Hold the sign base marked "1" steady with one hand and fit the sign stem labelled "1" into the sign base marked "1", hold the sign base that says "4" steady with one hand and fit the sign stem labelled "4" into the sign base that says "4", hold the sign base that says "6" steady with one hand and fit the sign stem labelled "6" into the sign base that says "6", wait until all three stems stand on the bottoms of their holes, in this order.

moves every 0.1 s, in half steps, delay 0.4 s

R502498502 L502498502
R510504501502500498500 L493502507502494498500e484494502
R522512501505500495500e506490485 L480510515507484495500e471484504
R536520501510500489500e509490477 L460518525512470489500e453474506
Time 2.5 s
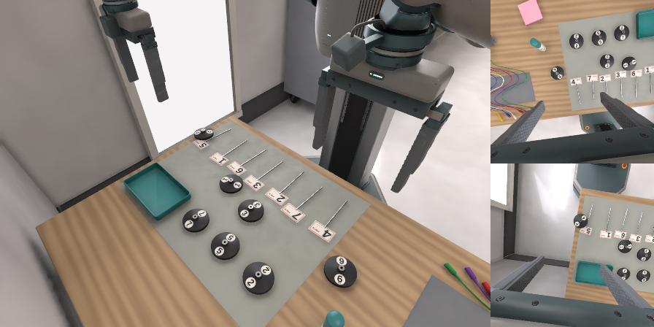C543 R437579405500600500570500428128e441530489 L540577335500600500430500572128e619542329

R546526502514500486500e512494469 L447526533518460486500e436464508
R558534502517500482500e515502462 L436532540522452485500e428464510
R568542501521500481460e519504452 L432534543524446485460e429466515
R575544500521500479460e519512446 L429534545526444487460e431480515
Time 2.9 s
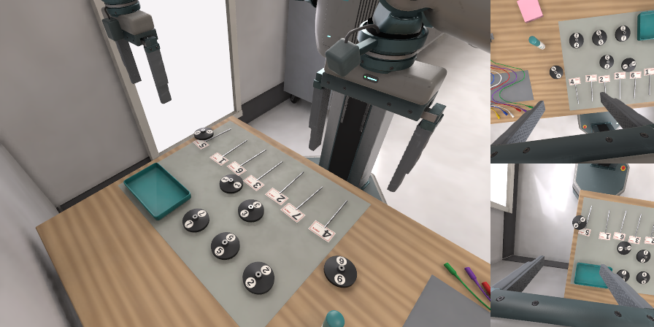C543 R439580405502600502570500428128e441530488 L538578336502600502427500568128e617541329

R579546501523500477460e522520442 L429536545528444490484e436504514
R581548501523498477500e524518443 L429536545529444492500e440526512
R581548499523498477500e526522441 L429538545531444494500e450540509
R579548499523500477500 L429538545531444498500
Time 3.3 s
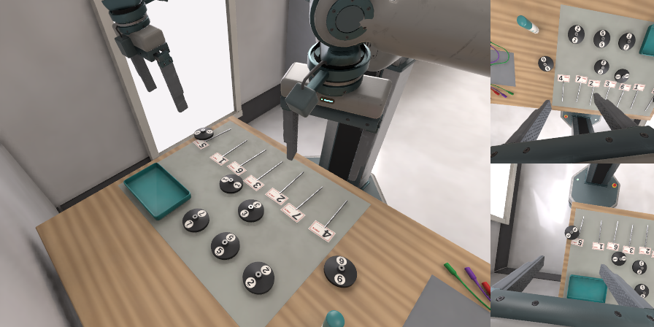C543 R449586405512599512570500428128e443529483 L528584343509598517411500545088e607535331

R579550501523500477460 L429538545530444500500
R577550500521500477460e528542441 L429538545530444504500
R575552500521500477460e532536440 L429538545529444506500
R569554499521500477471 L429540545531444508500
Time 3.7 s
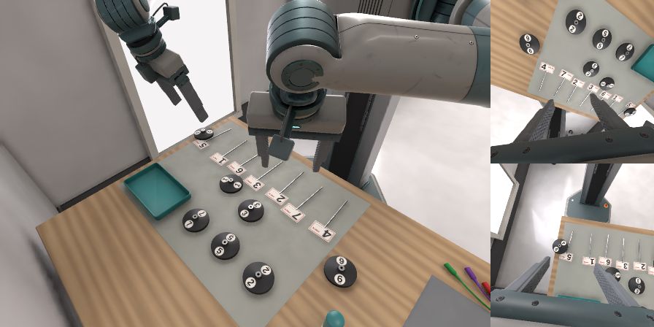C543 R462595404525594525570500429089e447531474 L515591350506593536401501513082e597537333

R563556500521500479500 L432542543531444510500
R550556501519500482500 L432546543529446512500
R536556503514500486500 L434550544526446516500
R522554503512500487500 L440554542524448515500
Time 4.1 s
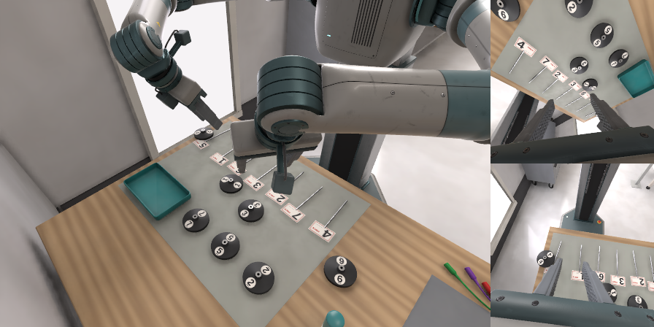C543 R475603404537585537570500429032e451537465 L503597358490585551402500481082e594545333

R512550504507500491500 L451560538522452517500e538566499
R506542503507500493500 L463560531518460515500
R503534504 L474558527514468514500
R501524504503500496500 L485544518509480509500
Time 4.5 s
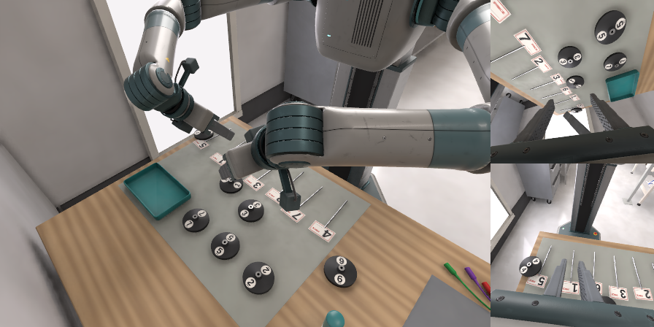C543 R483613403546576546570500429026e455546458 L492606365468575558413500451082e598556332

hold
L497506506
L499500504500498502500
R502498502
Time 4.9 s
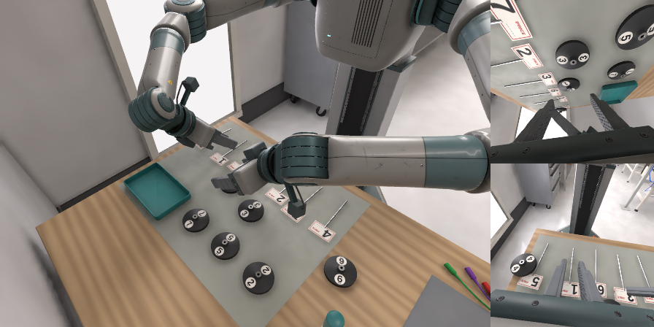C543 R484621404549572549571500429026e458554454 L485616370449566556426501432082e604565332

hold
hold
hold
hold
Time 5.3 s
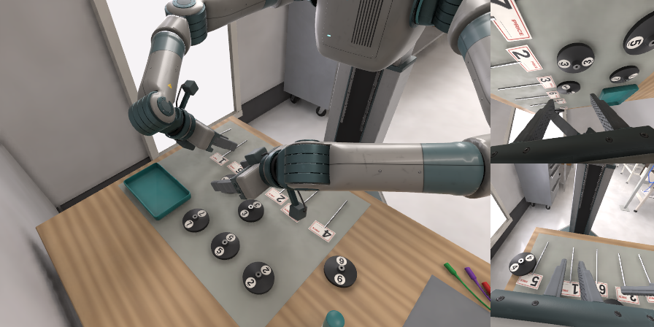C543 R484622404550572549570500429026e459555454 L485618370447564555428500430082e606568332

R501496504 L499496504
R501496506
hold
hold
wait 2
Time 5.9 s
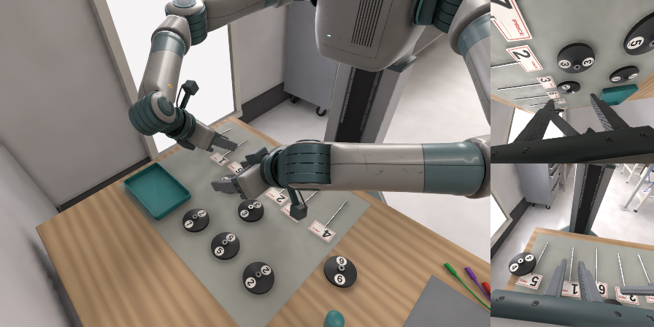C543 R484622404550572549570500429026e459555454 L485618370446564555428500430082e606569332

R501502504
R501506504
R501510506
R501512506
R501512506500498500500
R501512506
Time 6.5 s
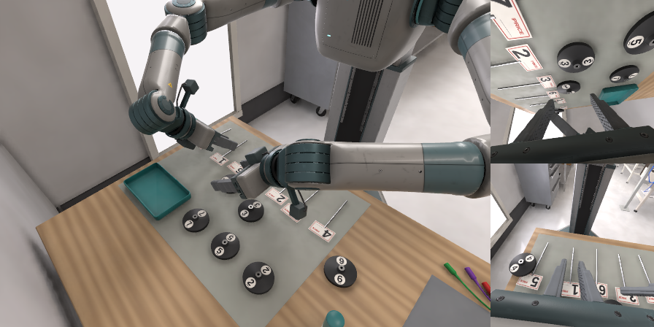C543 R484622404550572549570500429026e458555455 L485618370446564555428500430082e606568332

R501512506
R501512506
R501512504
R501514504
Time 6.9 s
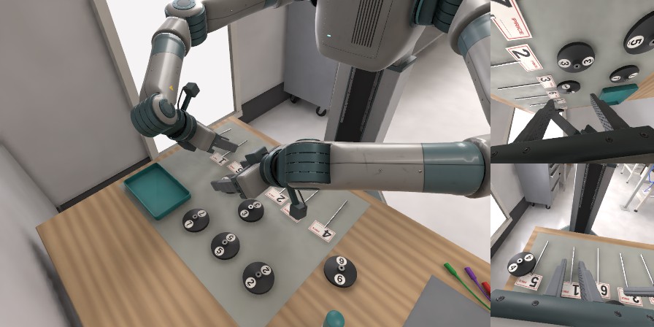C543 R484624404550572549570500429026e458556455 L485618370446564555428500430082e606568332

R502514502
R502498502
hold
hold
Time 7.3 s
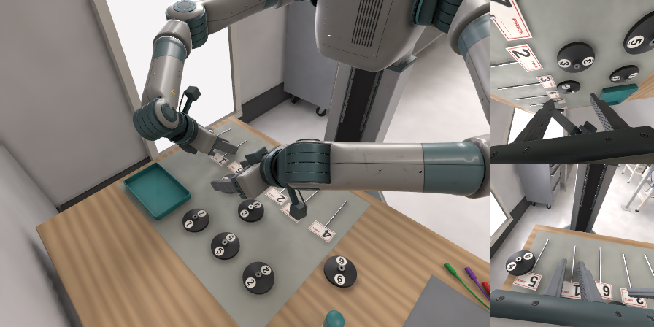C543 R484626405549572549571500430026e459558455 L485618370446564555428500430082e606568332

hold
hold
hold
R501498504500500502474
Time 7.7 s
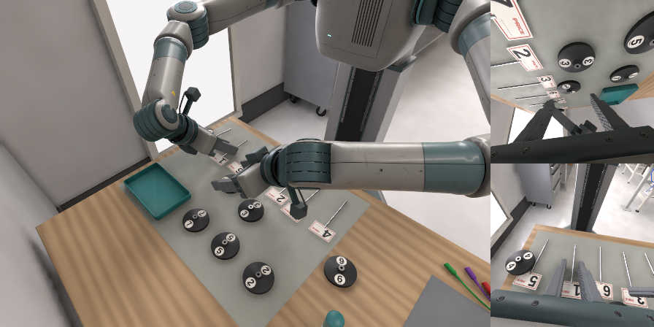C543 R484626405549572550571500430026e459558454 L485618370446564555428500430082e606569332

hold
R499498504
hold
R500498502
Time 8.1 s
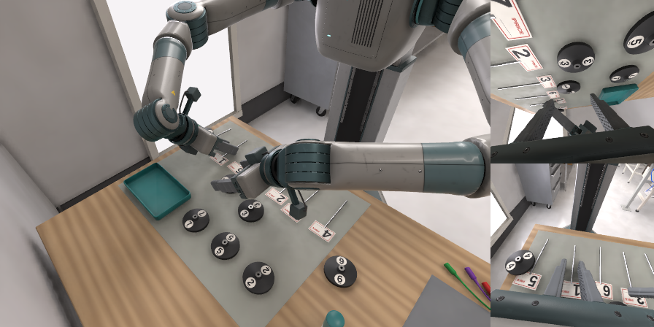C543 R484626405549572549571500430026e459558455 L485618370446564555428500430082e606568332

hold
hold
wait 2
R502480502496500501500 L499508508
R500462502491500507500 L498518514
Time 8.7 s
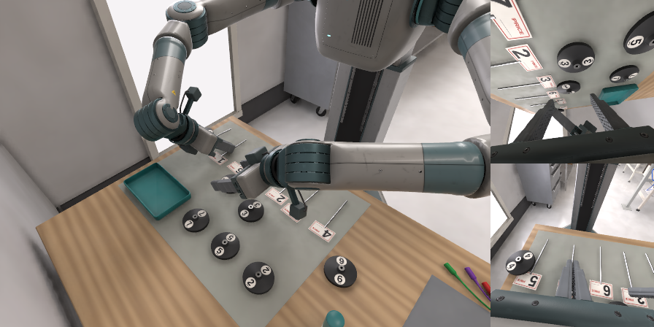C543 R484626405549572549571501430003e459558455 L485618370446564555428500430082e606568332

R499444496484500514500 L498526518
R498438488477502521500 L498528516
R497440477472502529500 L498526512
R496444467467502532500 L499524506
R495454461465500536500 L499514504
R494460455461500535500e491434519 L500506502500500500470
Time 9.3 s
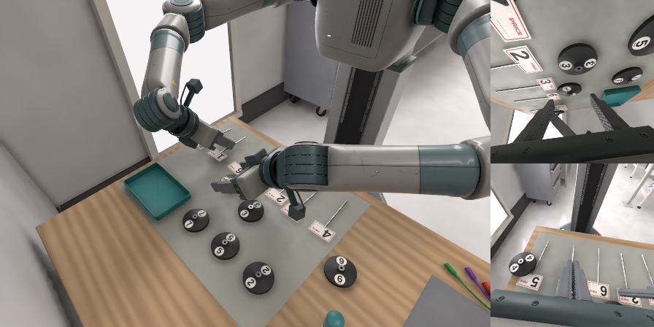C543 R484622404546576546571500430003e456553457 L484621372446564555428500430082e605570333

R494468453461500537500
R492470453461500537500
R495474451461500537500
R493474451461500537500
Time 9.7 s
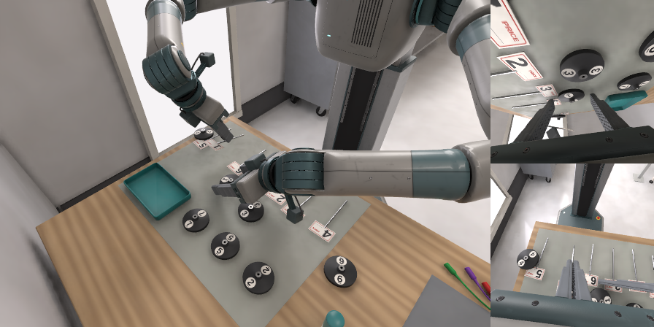C543 R483612399531590532571501429003e452541462 L484625373446564555428500430082e605572333

R495476451459502537500 L500490502
R493478451459500537500 L496482499498500500490
R495480451461500537500 L483478492
R493480451460500539500 L470482482
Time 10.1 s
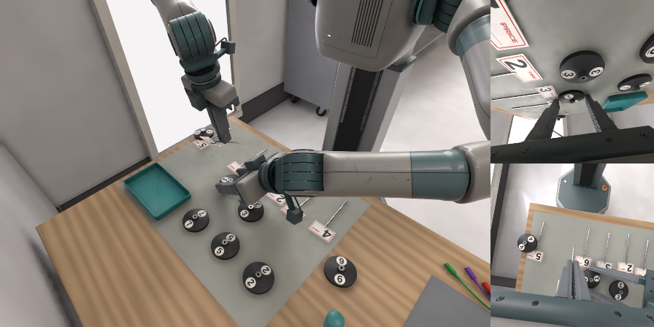C543 R482608391510599511570501429003e452531465 L484625373446564555428500430059e605572333

R495482451460502539500 L461490477
R493484451460500539500e519478480 L461498477
R496488455463500535500 L470508484
R495492459465500534500 L483514490
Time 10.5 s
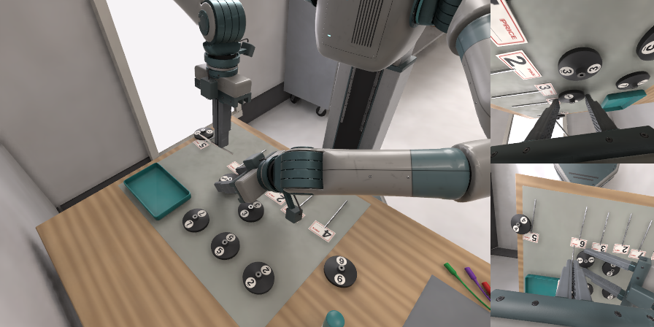C543 R480604382488598488570500429003e452524467 L483624372447564555428500430059e604571333

R499502466467500532500 L494514497
R498510473472500529500 L498508500
R498522482477500523500
R499528492481500518500
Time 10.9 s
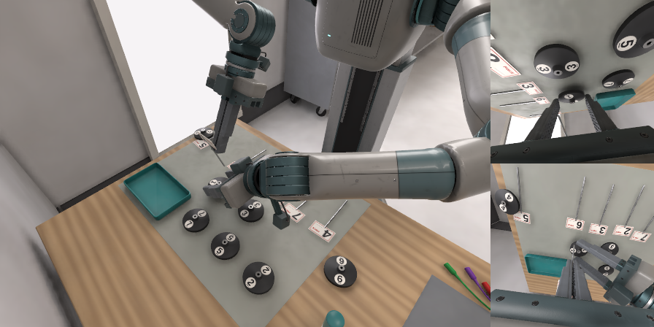C543 R479602373466588467570500428003e455520464 L477623368447564555428500431059e598572335

R500524498
hold
hold
hold
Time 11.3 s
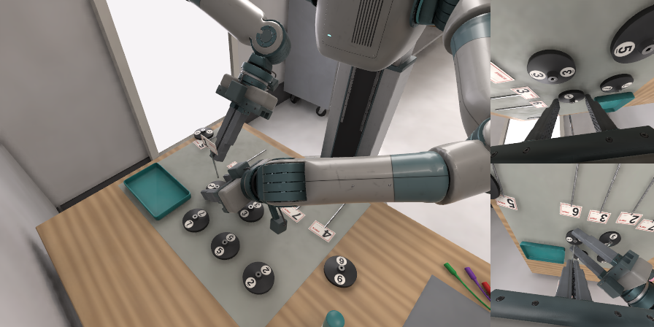C543 R478603368452574453570500428003e458522459 L476625368447564555428500430059e597573336

hold
R500500502
R497506504
R497510504
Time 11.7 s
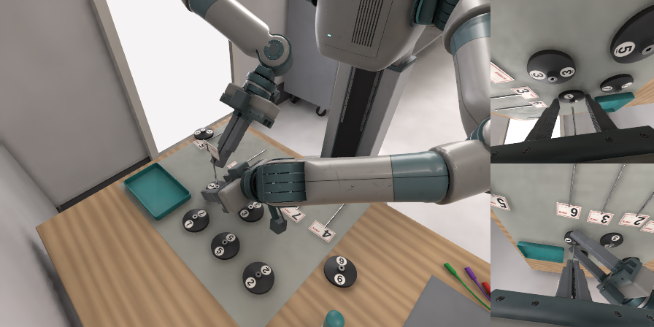C543 R478607367449570450570500428003e459525457 L476625368447564555428500430059e597573336

R497512504
R500512502
R500512502
R500512502
R500512502
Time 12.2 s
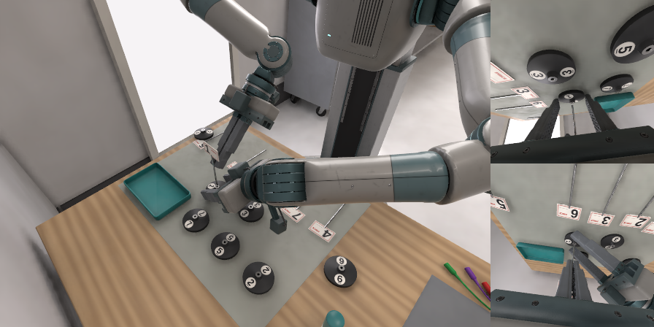C543 R478608368449570450570500428003e458526457 L476625368447564555428500430059e597573336

R500512502
R502514502
R501514504
R501514504
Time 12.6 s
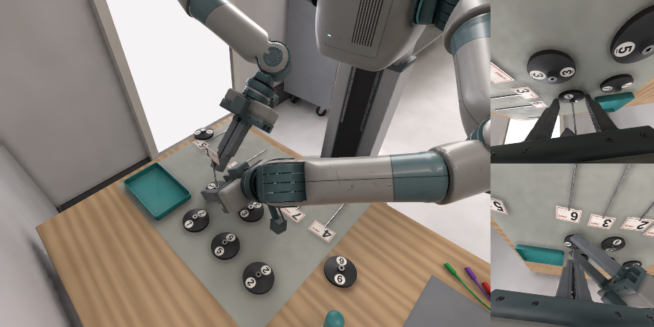C543 R478610367449570450570500428003e458528457 L476625368447564555428500430059e597573336

R500510502
hold
R500498502 L500498502500500500500
R499498504
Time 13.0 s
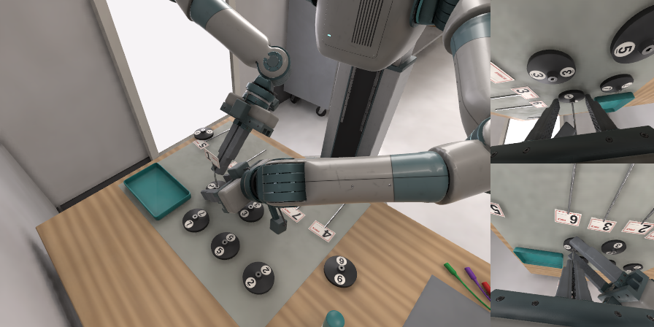C543 R478613367449570450570500428003e458530456 L476625368447564555428500430059e597573336

hold
R499498504500500500500
hold
hold
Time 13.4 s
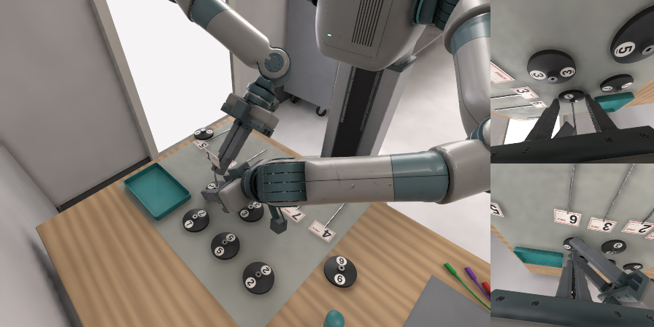C543 R478613367448569449570500428003e458530456 L476625368447564555428500430059e596573336

R500498502500500500523
hold
hold
hold
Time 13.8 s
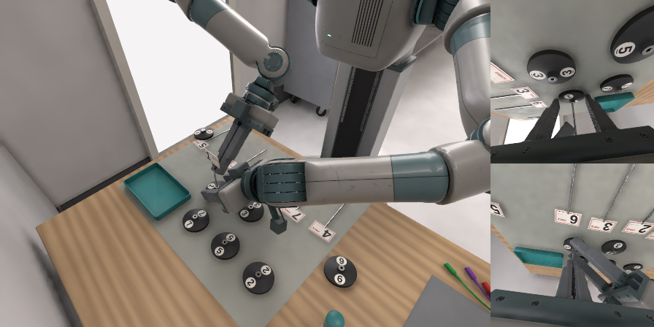C543 R478613368449569450570500428003e458530456 L476625368447564555428500430059e597573336

R507490509 L500498502500500500523
R519472523500502500500
R529456542505508495500 L504492501
R526448562512520487500 L511476493
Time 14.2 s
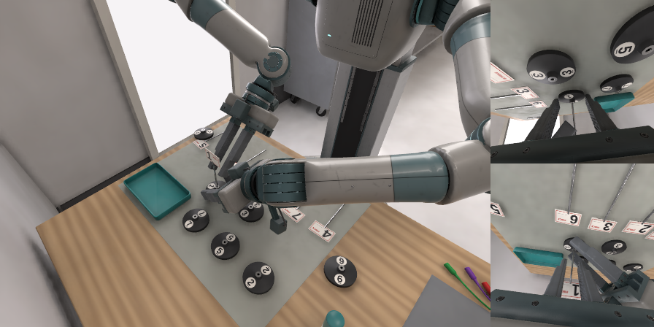C543 R478613367449569450570500428026e458530456 L476625368447564555428500430059e597573336

R514454575519532476500 L522460485498502500500
R500468575524542469500 L536444475498506500500
R488480571525546465500 L550442470498514500500
R481488566523548463500 L567448469498526498500
